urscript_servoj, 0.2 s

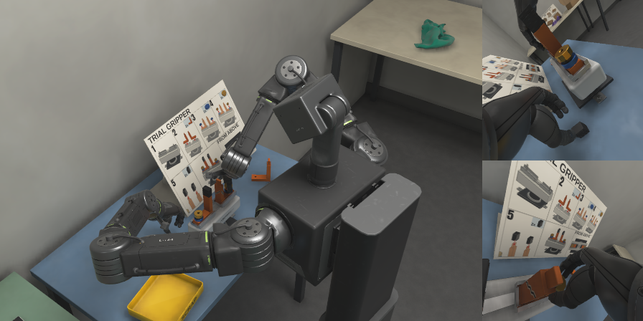R joints 114 12 -126 120 72 -81 145, 438 -60 903, 0 0 -100, 81 -59 0, 31, tips 13 18 105, 20 61 105, 5 61 105, -8 35 54, -18 33 49. L joints 82 51 -106 101 108 -39 -45, 480 137 826, 0 0 -100, -17 99 0, 28, tips 12 -19 104, 20 -60 105, 6 -59 105, -8 -34 55, -18 -33 49. Torso joints 686. Base. Camera -456 753 2035, 55 -53 -65, -70 -71 -1
servoj([1.9898, 0.2024, -2.2011, 2.1025, 1.2513, -1.4195, 2.5370]) # right
rq_move(157) # right
set_thumb([0.013, 0.018, 0.105]) # right
set_index([0.020, 0.061, 0.105]) # right
set_middle([0.005, 0.061, 0.105]) # right
set_ring([-0.008, 0.035, 0.054]) # right
set_little([-0.018, 0.033, 0.049]) # right
servoj([1.4389, 0.8895, -1.8499, 1.7545, 1.8792, -0.6759, -0.7824]) # left
rq_move(166) # left
set_thumb([0.012, -0.019, 0.104]) # left
set_index([0.020, -0.060, 0.105]) # left
set_middle([0.006, -0.059, 0.105]) # left
set_ring([-0.008, -0.034, 0.055]) # left
set_little([-0.018, -0.033, 0.049]) # left
set_torso([0.686])
set_base([0.000, 0.000, 0.0000])

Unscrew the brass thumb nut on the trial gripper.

servoj([1.9998, 0.1949, -2.2096, 2.1025, 1.2583, -1.4090, 2.5389]) # right
rq_move(182) # right
set_thumb([0.012, 0.023, 0.105]) # right
set_index([0.020, 0.056, 0.105]) # right
set_middle([0.005, 0.056, 0.105]) # right
set_ring([-0.008, 0.033, 0.056]) # right
set_little([-0.018, 0.033, 0.050]) # right
servoj([1.4394, 0.8906, -1.8497, 1.7555, 1.8792, -0.6762, -0.7821]) # left
set_thumb([0.013, -0.019, 0.104]) # left
set_middle([0.006, -0.060, 0.105]) # left
set_ring([-0.008, -0.034, 0.056]) # left
set_base([0.000, 0.000, 0.0002])
